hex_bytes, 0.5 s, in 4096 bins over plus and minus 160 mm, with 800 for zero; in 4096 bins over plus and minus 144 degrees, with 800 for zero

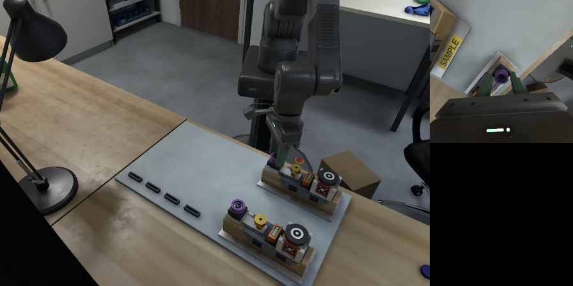R 170 562 591, -1 100 0, -19 0 98, 39. Base. Camera 1425, 1 66 75, 100 -2 0

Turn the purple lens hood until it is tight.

8028068078027FC496A4C800800800
